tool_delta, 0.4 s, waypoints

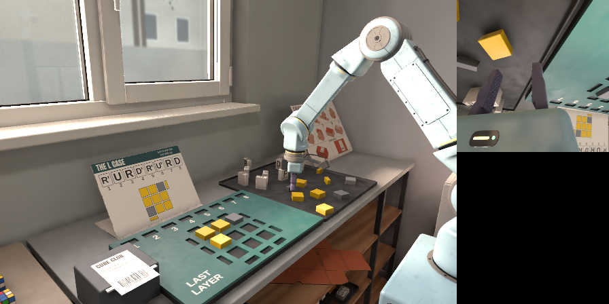R 212 374 961, 0 100 0, -17 0 -99, 48. Camera 445, 0 26 96, 100 -1 0

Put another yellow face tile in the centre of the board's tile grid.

R521466522500500493500
